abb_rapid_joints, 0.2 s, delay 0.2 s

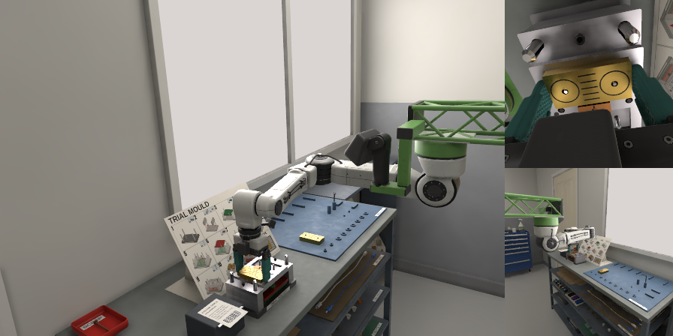R joints -3 94 -93 94 94 -87 8, 761 392 100, 0 -1 -100, 100 -2 0, 90. Torso joints 379. Base. Camera 116 1240 717, 57 -78 -26, -81 -58 -6
MoveAbsJ [-2.7,93.9,-93.5,94.3,93.6,-86.7,7.9], vmax, fine, tool0;
g_MoveTo 89.9;
Set_torso [379.1];
Set_base [0.0,0.0,0.0];

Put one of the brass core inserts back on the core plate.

MoveAbsJ [-2.8,93.8,-93.6,94.3,93.5,-86.6,8.0], vmax, fine, tool0;
g_MoveTo 94.0;
